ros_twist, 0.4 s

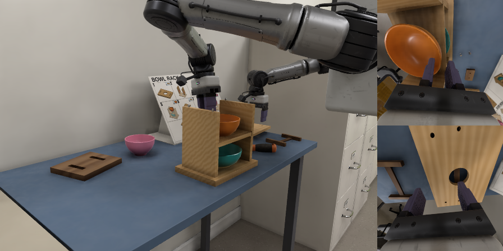R 468 -328 84, 0 0 -100, 100 -3 0, 71. L 453 91 185, -19 8 -98, 90 -38 -21, 26. Base. Camera -71 915 368, 57 -79 -24, -81 -59 1

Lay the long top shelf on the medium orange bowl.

right_twist: {linear: {x: 0.000, y: 0.001, z: -0.100}, angular: {x: 0.00, y: 0.00, z: 0.00}}
right_gripper: {position: 0.071}
left_twist: {linear: {x: 0.123, y: -0.011, z: 0.062}, angular: {x: -0.02, y: -0.03, z: 0.00}}
left_gripper: {position: 0.026}
cmd_vel: {linear: {x: 0.000, y: 0.000}, angular: {z: 0.000}}
